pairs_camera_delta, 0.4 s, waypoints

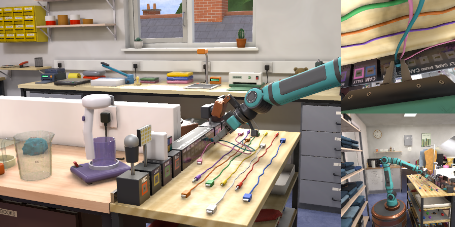R 182 96 1683, -64 64 42, -40 19 -90, 14. Base. Camera 471, -3 -98 -19

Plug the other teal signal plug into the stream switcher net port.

position x=-15 y=-1 z=+7 rotation rx=+0.4 ry=-0.1 rz=+0.9 grip=-14 | base forward=+0 left=+0 turn_left=+0.0
